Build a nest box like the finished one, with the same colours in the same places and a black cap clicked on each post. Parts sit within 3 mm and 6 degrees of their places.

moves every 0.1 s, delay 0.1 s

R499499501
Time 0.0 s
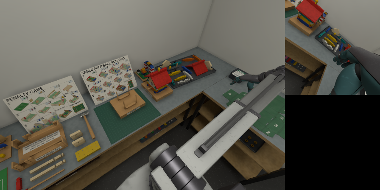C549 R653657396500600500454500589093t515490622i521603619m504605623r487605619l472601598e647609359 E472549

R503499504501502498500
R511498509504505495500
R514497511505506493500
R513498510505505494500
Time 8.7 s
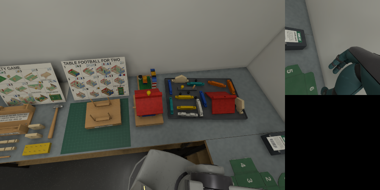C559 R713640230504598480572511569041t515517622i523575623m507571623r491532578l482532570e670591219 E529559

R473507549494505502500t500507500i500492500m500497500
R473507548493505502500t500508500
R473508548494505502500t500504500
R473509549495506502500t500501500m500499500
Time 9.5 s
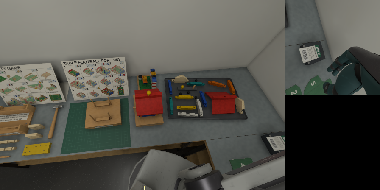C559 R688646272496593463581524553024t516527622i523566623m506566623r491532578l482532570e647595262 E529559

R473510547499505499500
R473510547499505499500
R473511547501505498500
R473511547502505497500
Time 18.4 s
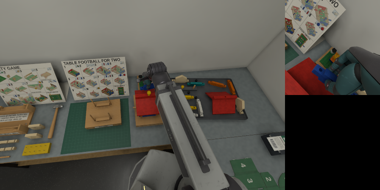C559 R505669369504598483469518593013t515533621i523561623m506562622r492529564l483531556e523615329 E529559

R458497487501483507500
R459498486502483507500
R459498485503483507500
R460499485503483507500
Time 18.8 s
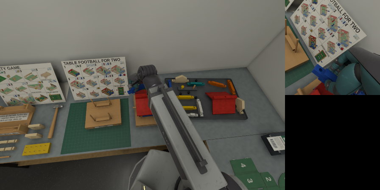C559 R486668363500599486444512582013t515533621i523561623m506562622r492529564l483531556e514615326 E529559

R461500485504483506500
R461500485504483506500
R461500484504483506500
R462501484504483505500
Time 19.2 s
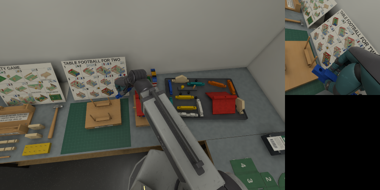C559 R468668356495600492424501565013t515533621i523561623m506562622r492529564l483531556e505617323 E529559

R463501484504483504500i499488497
R464501484504483504500
R464502484504482504500
R465503483503482503500
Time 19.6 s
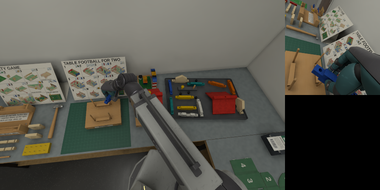C559 R450668349491600497410493542013t515533622i524560622m506561622r492529564l483531556e495619321 E529559

R466504483503482503500t503517494i498491498m500494498
R467505484503482502500
R469505485502482502500t503515495i498492498m499495498
R472507486501483502500i498493498m499495498
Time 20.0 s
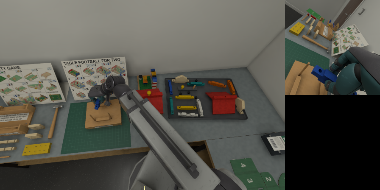C559 R435670341488599500402488515013t514533622i524560622m507561622r492529564l483531556e484621321 E529559

R475509487501483501500t503514495
R480510489500486501500i499493498
R487511493500490501500t503515495
R493511496500494500500t504516494i499492498
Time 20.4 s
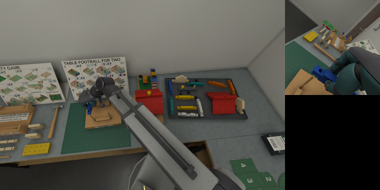C559 R423673335487599499401487490014t514532622i523560622m506561622r492529564l483531556e473625323 E529559

R497509498
R500505500
hold
hold
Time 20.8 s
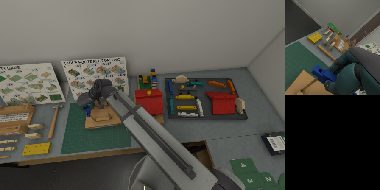C559 R421678334487599498402487485013t514532622i523560622m506561622r492529564l483531556e471628324 E529559

hold
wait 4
R501502502
R500505504501501499500
R500506505501502499500
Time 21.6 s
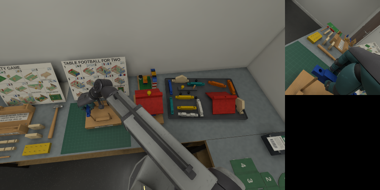C559 R420678335488599498402487485013t514532622i523560622m506561622r492529564l483531556e471629325 E529559

R500506504501502499500
R500507505501502499500
R499506504
R500504503500501500500
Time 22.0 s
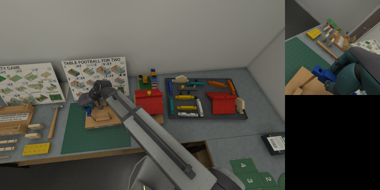C559 R420682337489599500401489488013t514532622i523560622m506561622r492529564l483531556e469631325 E529559

R501502501
R502502500
R502502500
R501505501
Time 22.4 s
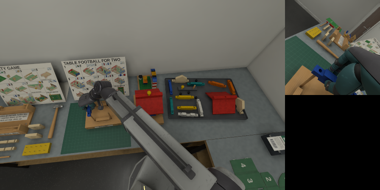C559 R420683337489599500401489489013t514532622i523560622m506561622r492529564l483531556e469632325 E529559

R501507501
R501505500
hold
hold
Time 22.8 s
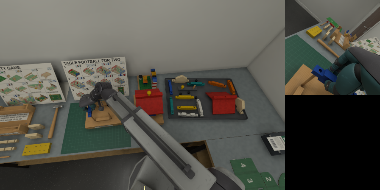C559 R420686337489599500401489489013t514532622i523560622m506561622r492529564l483531556e469635325 E529559

hold
R501508501
R501518501
R501522501
R501521500
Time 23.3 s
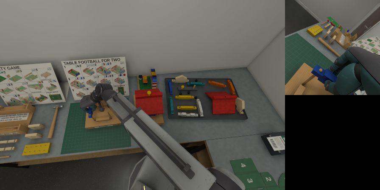C559 R419690337489599500401489489013t514532622i523560622m506561622r492529564l483531556e469638326 E529559

R501521500
R501520501
R501521501
R501520500
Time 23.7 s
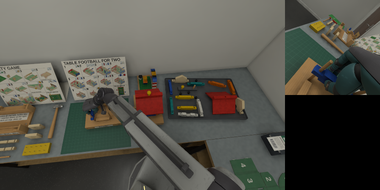C559 R419700337489599500401489489013t515532622i523560622m506561622r492529564l483531556e468646326 E529559

R500515500
R500509501
hold
R500501500
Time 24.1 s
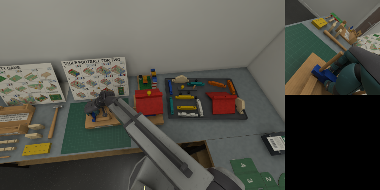C559 R419707337489599500401490489014t515532622i523560622m506561622r492529564l483531556e468652326 E529559

hold
hold
R501498500501500500500t502516494m500497499
R501497500
R500497501502500499500
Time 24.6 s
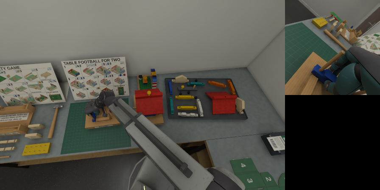C559 R419707337490599501401490489014t515532622i523559622m506561622r492529564l483531556e468652326 E529559

R500496501
R501496501501500500500
hold
hold
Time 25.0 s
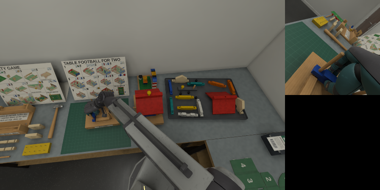C559 R419706337491600503401491488014t515532622i523559622m506561622r492529564l483531556e468651325 E529559

R501498500502500501500
R500498500504500501500
hold
R501500500501500500500
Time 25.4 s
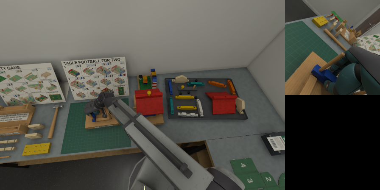C559 R419706337490599506401491488014t515531622i523559622m506561622r492529564l483531556e468651324 E529559

hold
R500500501
R500500501499500500500
R501499500498500500500
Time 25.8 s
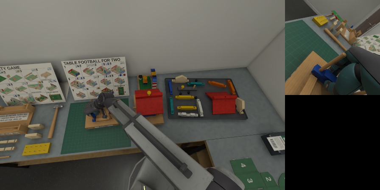C559 R419706337490599507401491488014t515531622i523559622m506561622r492529564l483531556e468651323 E529559

R501500500
hold
R501500500
R501500500
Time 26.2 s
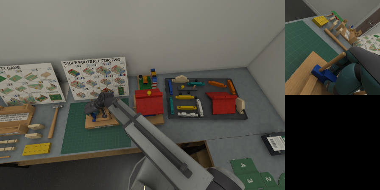C559 R419707337490599505401491488014t515532622i523559622m506561622r492529564l483531556e468651324 E529559

hold
R501500500
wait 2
R501498500
R501496500
R501496501
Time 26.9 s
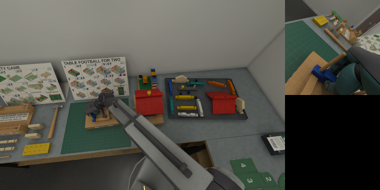C559 R419707337490599505401491488014t515532622i523559622m506561622r492529564l483531556e468652324 E529559

R502496501
hold
hold
R501499500
